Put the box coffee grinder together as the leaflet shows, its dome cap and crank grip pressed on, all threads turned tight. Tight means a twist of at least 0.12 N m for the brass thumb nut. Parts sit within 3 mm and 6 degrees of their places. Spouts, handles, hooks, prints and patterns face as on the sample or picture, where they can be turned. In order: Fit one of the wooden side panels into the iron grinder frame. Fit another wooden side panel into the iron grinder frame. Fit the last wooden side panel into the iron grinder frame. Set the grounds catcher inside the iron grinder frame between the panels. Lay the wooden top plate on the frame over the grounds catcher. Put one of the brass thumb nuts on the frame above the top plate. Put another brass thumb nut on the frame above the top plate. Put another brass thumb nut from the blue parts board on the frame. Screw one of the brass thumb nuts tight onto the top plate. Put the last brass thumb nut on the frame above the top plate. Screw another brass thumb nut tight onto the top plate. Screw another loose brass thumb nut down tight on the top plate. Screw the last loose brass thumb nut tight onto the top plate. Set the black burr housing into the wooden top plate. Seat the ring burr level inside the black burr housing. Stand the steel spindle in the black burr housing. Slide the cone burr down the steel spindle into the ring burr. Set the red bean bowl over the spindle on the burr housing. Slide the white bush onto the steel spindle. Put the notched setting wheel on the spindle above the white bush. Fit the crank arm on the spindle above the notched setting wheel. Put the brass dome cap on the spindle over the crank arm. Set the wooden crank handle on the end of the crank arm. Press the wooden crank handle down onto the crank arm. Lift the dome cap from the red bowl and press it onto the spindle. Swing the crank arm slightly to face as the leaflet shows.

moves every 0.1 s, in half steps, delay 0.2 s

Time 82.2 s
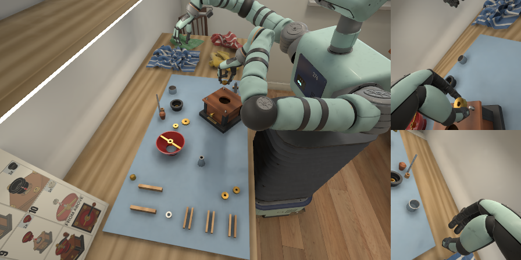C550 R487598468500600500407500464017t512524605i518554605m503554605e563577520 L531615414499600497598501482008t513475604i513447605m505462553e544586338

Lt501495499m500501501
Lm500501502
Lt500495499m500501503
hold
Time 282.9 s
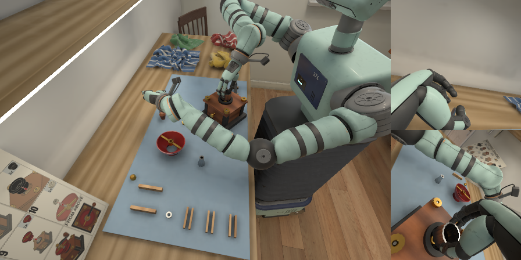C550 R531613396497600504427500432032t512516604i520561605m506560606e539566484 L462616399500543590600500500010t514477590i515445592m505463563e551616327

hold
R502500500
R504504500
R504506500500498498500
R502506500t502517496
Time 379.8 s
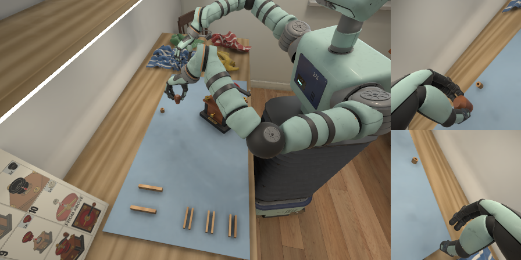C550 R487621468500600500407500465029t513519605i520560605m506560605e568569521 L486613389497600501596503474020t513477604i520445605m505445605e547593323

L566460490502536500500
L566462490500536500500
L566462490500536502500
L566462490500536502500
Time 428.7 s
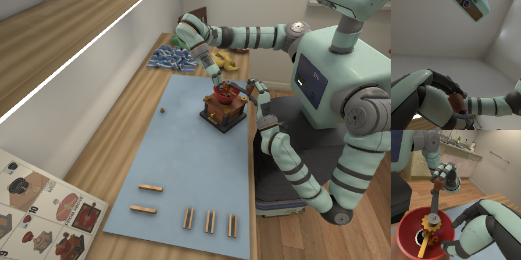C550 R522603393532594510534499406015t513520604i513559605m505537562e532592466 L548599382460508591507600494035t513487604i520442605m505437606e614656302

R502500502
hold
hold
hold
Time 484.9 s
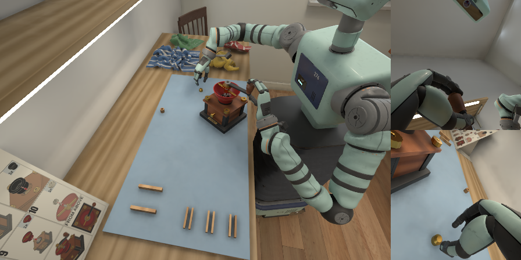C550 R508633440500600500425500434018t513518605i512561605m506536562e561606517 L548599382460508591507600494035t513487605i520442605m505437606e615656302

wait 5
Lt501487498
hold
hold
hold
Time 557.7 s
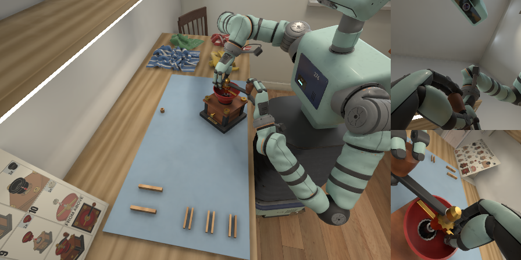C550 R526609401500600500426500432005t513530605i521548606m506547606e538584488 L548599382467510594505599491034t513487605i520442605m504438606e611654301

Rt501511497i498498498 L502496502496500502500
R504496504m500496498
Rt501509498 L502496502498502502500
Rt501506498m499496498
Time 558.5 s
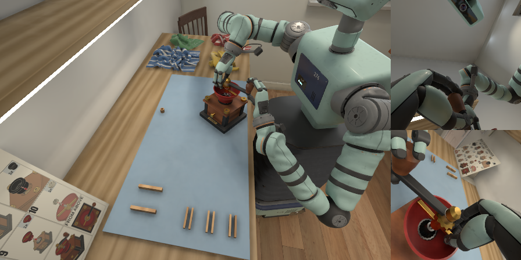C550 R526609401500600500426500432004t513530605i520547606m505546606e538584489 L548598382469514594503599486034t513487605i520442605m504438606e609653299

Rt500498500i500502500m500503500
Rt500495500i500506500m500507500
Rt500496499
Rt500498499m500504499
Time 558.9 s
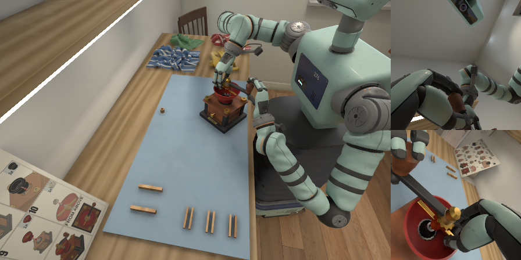C550 R526609401500600500426500432010t512527605i520549606m506549606e538584489 L548598382469514594503599486034t513487605i520442605m505437606e609653299

hold
R502494500
R502480502
R500464504i500500499
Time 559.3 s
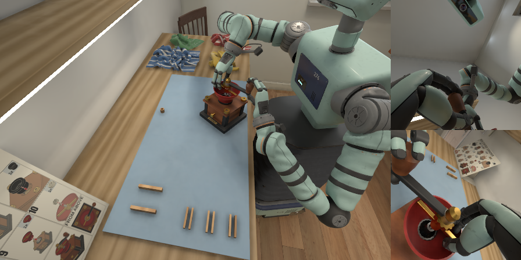C550 R526609401500600500426500432017t512524604i520554606m506554605e538584489 L548598382469514594503599486034t513487605i520442605m505437606e609653299

R492456512
R487454518
R485460521
R487468518
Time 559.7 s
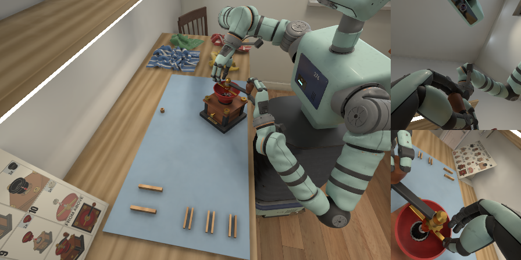C550 R525601403500600500426500432017t512525604i520554605m506554605e538580490 L548598382469514594503599486034t513487605i520442605m505437606e609653299

R492480510
hold
hold
R502498502
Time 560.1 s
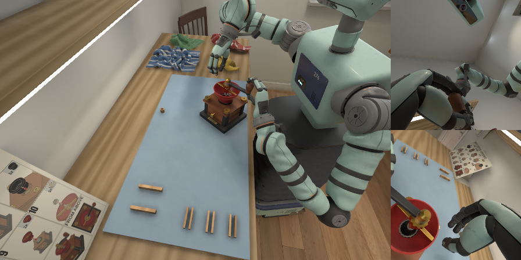C550 R522596406500600499426500432017t512525604i520554605m506554605e540577492 L548598382469514594503599486034t513487605i520442605m505437606e609653299

R502498502
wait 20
Lt499487498
hold
hold
hold
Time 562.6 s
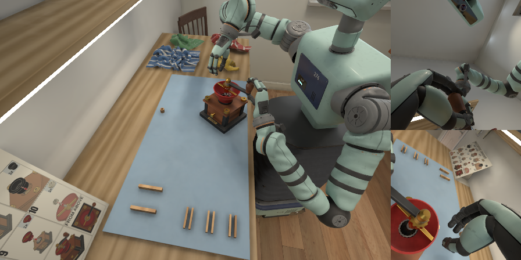C550 R522596406500600500426500432017t512525604i520554605m506554605e540577492 L548598382469514594503599486034t513487605i520442605m505437606e609653299

Lt500488498
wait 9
Lt501487498
hold
hold
hold
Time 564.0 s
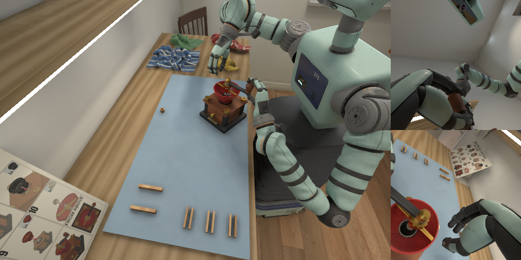C550 R522596406500600500426500432017t512525604i520554605m506554605e540577492 L548598382469514594503599486034t512487605i520442605m505437606e609653299

hold
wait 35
L502498502500498500500
L500498502
L496496498500506500500t500488498
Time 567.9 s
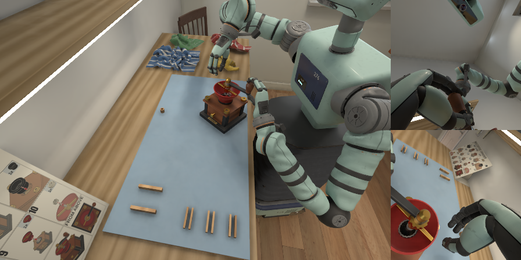C550 R522596406500600500426500432017t512525604i520554605m506554605e540577492 L548598382469514594503599486034t513487605i520442605m505437606e609653299

L492496492500516500500
L490496490502518502500
L492498490502518502500t500491499i500504499m500505499e481510525
L498498494t500497500i500501500m500502500e489512526
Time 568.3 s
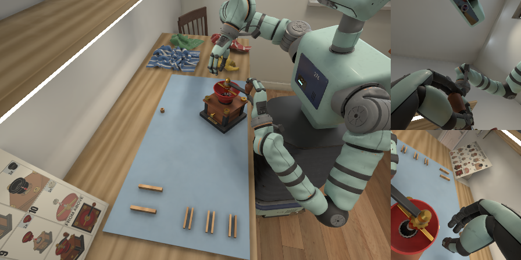C550 R522596406500600500426500432017t512525604i520554605m506554605e540577492 L547599382473514595503599486034t513487605i520442605m505437606e607653300

L502498498502504502500t500501500i500499500m500499500e499512522
Lt500501500i500498500m500499500e501512520
Lt500501500i500498500m500498500
L502500502t500502500i500497500m500497500
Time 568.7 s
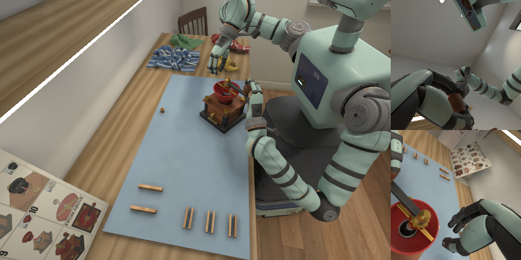C550 R522596406500600500426500432017t512525604i520554605m506554605e540577492 L546599380481513597501599487036t513488605i520442605m505437606e605655304

L502500500502500502500t500505500i500493500m500494499
L502498500t500508500i500488500m500491499
Lt500506500m500493499
Lt500501500i500493500
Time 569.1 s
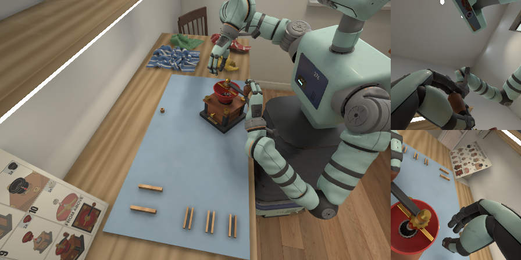C550 R522596406500600500426500432017t512525604i520554605m506554605e540577492 L546599380482511598499599489042t513491605i520438605m505433606e605656307

Lm500499500
L502498500500500502500
hold
L502500500502500500500m500501500
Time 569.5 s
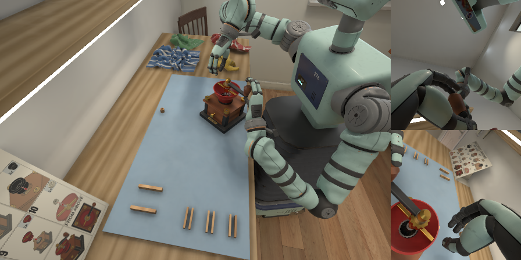C550 R522596406500600500426500432017t512525604i520554605m506554605e540577492 L546599380482511598499599489055t513495605i520428605m505426605e605656307

hold
hold
L502496502500500502500
hold
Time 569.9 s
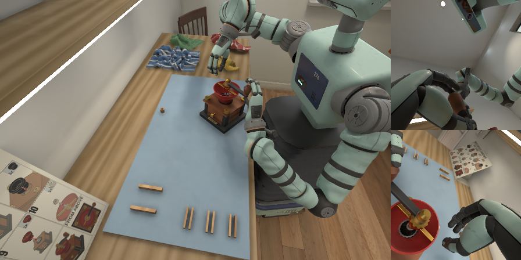C550 R522596406500600500426500432017t512525604i520554605m506554605e540577492 L546599380482510598499599490054t513494605i520427605m505427606e606657308

hold
R510508494 L504498500
R516518487500502500500
R519524483500504500500
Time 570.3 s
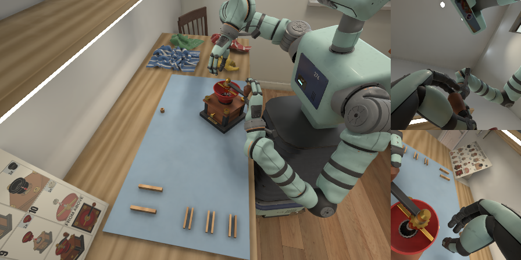C550 R522596406500600500426500432017t512525604i520554605m506554605e540577492 L546599380481510598498599490054t513494605i520427605m505427606e606657308

R519528483500504500500e489522484
R514532490e492528488
R510532494
R506526498500502500500
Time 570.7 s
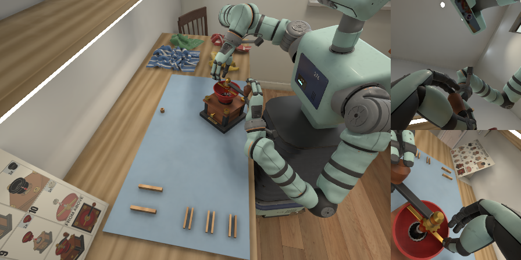C550 R525602402500600500425500434017t512525604i520554605m506554605e538579489 L546599380481510598498599490054t513494605i520427605m505427606e606657308

R504518500
hold
R502500500
Rt500502500i500499500m500498500
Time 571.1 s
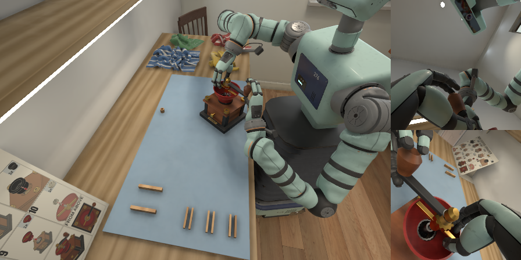C550 R526608401500600500424500435017t512525604i520554605m506554605e538583489 L546599380481510598498599490054t513494605i520427605m505427606e606657308

Rt500504500i500496500m500495500
hold
Rt500504500i500496500m500495500
Rt500503500i500496500m500495500
Rt500503500i500496500m500495500
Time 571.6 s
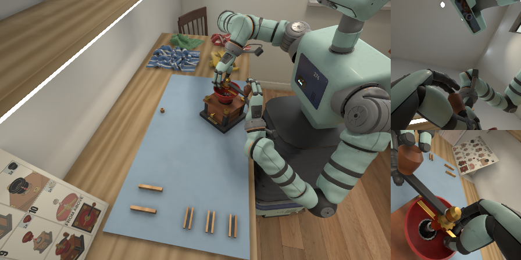C550 R526609401500600500424500435012t513527604i520552605m506551605e538583489 L546599380481510598498599490054t513494605i520427605m505427606e606657308

Rt500500501i500496500m500497500
Rt500499500i500496500m500501500
Rt500502499i500499500m500498499
Rt501508497i499499499m499496498
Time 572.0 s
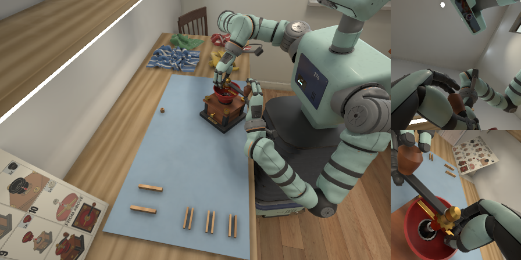C550 R526609401500600500424500435006t513529605i520547605m506547606e538583489 L546599380481510598498599490054t513494605i520427605m505427606e606657308

Rt501509497i499498498
Ri499498499
Rt500507498
hold
Ri500497499
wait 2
R502496500
R502496498
hold
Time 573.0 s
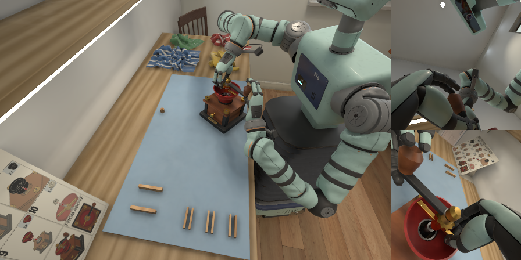C550 R526609401500600500424500435004t513530604i520547605m505546605e538583489 L546599380481510598498599490054t513494605i520427605m505427606e606657308

Rt500505499i499498500m500497499
Rt500502500i500499500m500499500
Rt500499500i500501500m500501500
Rt500499500m500501500
Rt500498500i500502500m500502500
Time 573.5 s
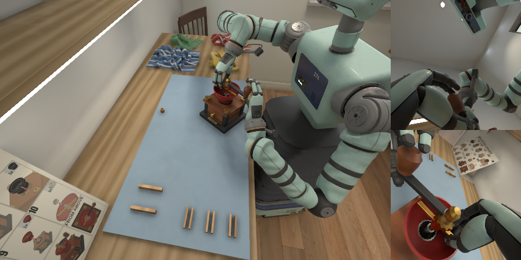C550 R526609401500600500424500435005t512529604i520547605m505546606e538583488 L546599380481510598498599490054t513494605i520427605m505427606e606657308

Rt500498500i500503500m500503500
Rt500496500i500505500m500504500
Rt500497500i500505500m500505500
Rm500504500
hold
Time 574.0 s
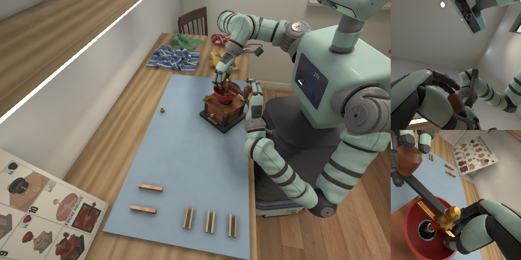C550 R526609401500600500424500435013t512526605i520551605m505551606e538583488 L546599380481510598498599490054t513494605i520427605m505427606e606657308

R502496502
R502484502
R502470502
R496462508
R488462514
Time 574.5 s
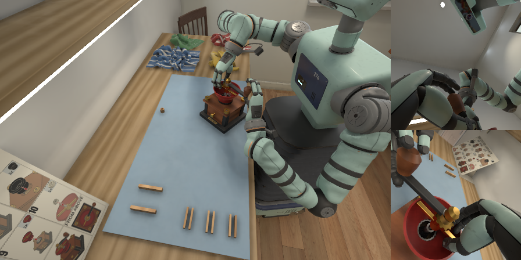C550 R526607401500600500424500435017t512525605i520554605m505554606e538582488 L546599380481510598498599490054t513494605i520427605m505427606e606657308

R487468516
R489474516
hold
R500494502
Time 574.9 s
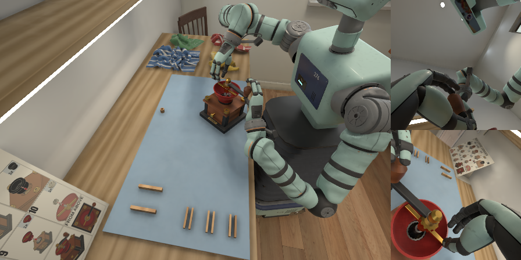C550 R524601403500600500424500435017t512524605i520554605m505554606e539578490 L546599380481510598498599490054t513494605i520427605m505427606e606657308

hold
hold
hold
hold
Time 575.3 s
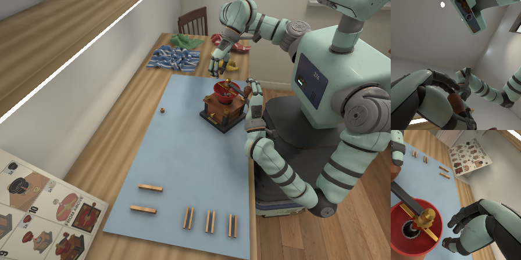C550 R523599405500600500424500435017t512524605i520554605m505554606e539577491 L546599380481510598498599490054t513494605i520427605m505427606e606657308

R497494516 L505496484
R489490532 L509490466
R482486549 L512478450e514498494
R474482563 L514464437e510500502
R470482567e528514545 L514454439e498496494
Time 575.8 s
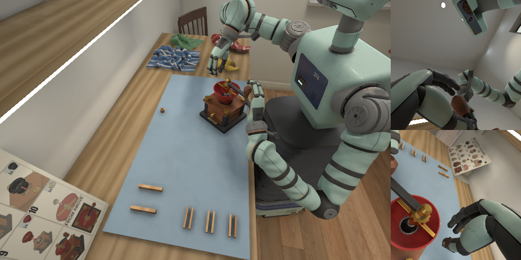C550 R521598408500600500424500435017t512524605i520554605m505554606e541578494 L547599376481510598498599490054t513494605i520427605m505427606e607657306

R472484565 L512448448e486492488
R480486551 L509456458e484494497
R487490532 L507468472e488496498
R494494514 L506482488
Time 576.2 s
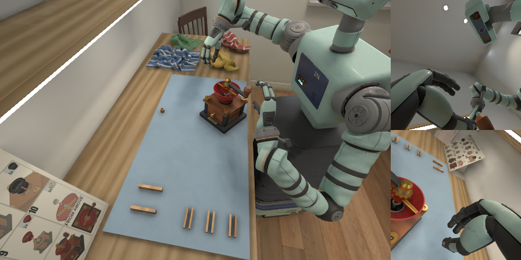C550 R515595422500600499424500435017t512524605i520554605m505554606e547580504 L549590363481510598498599489054t513494605i520427605m505427606e608655304

R500496504
hold
L502498500
hold
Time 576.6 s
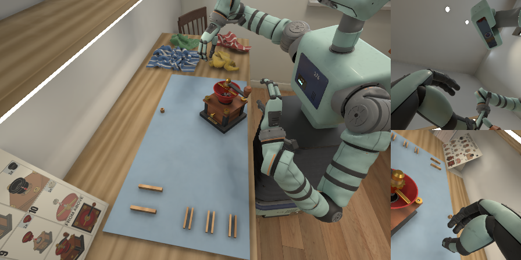C550 R513594426500600500424500435017t512524605i520554605m505554606e549580507 L550586359481510598498599490054t513494605i520427605m505427606e606655303

hold
hold
R504496498
hold
R502498500
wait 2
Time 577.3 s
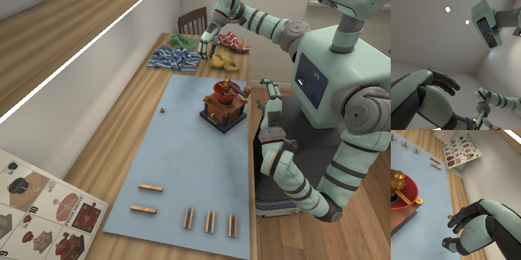C550 R513594426500600500424500435017t512524605i520554605m505554606e549580507 L550586359481510598498599490054t513494605i520427605m505427606e606655304

R512496488
R523492471
R534490451
R542490437
R550488426
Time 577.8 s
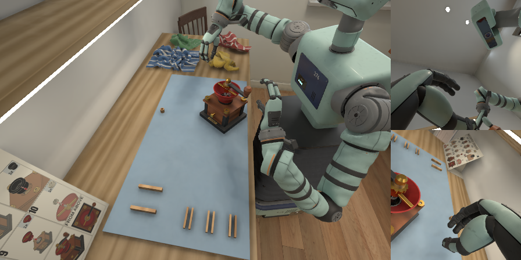C550 R515593423500600500424500435017t512524605i520554605m505554606e548578505 L550586359481510598498599490054t513494605i520427605m505427606e606655304

R555486420500502500500
R557486418
R555490418e473470419
R555494418e477474413
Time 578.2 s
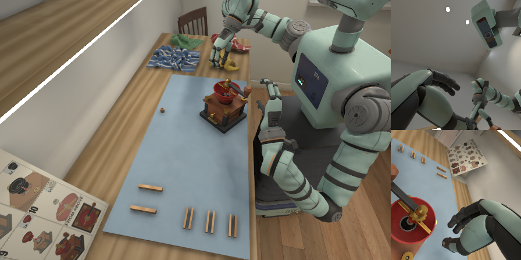C550 R525591407500600500424500436017t512524605i520554605m505554606e542571493 L550586359481510598498599490054t513494605i520427605m505427606e606655304

R553504424498502500500e483476421
R540526445e486500438
R523542469
R512540490
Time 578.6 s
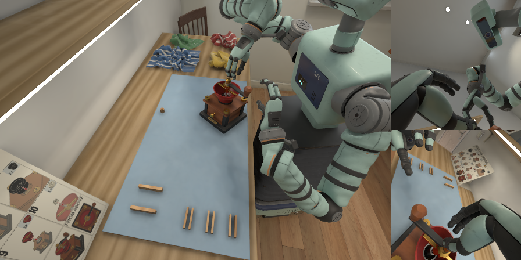C550 R537591389500600501423500436017t512524605i520554605m505554606e537564475 L550586359482510598498599490054t513494605i520427605m505427606e606655304

R504530500
R502522504
R502516502
R504508502
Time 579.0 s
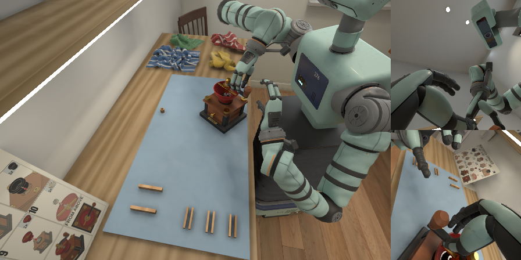C550 R540599385500600500423500437017t512524605i520554605m505554606e535568470 L550586359481510598498599490054t513494605i520427605m505427606e606655304

R504500504
R504498506
hold
R504496504
